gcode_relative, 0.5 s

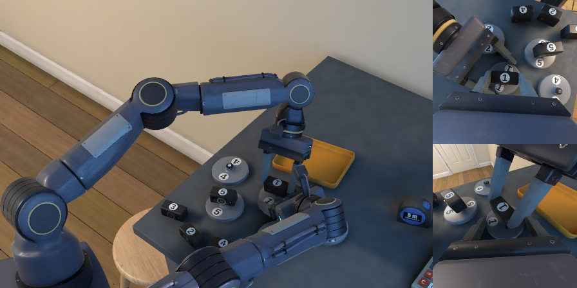R 586 246 888, -25 82 -52, 95 30 0, 89. L 583 257 925, -34 -37 -86, -74 68 0, 59. Camera 356 -824 2162, 7 71 -70, 97 -20 -11

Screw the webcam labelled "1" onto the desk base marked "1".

T1 G91 G1 X-0.1 Y0.1 Z0.0 A0.0 B0.0 C0.0 S72.6
T2 G91 G1 X-0.4 Y-0.7 Z0.3 A-0.1 B0.0 C2.4 S74.2
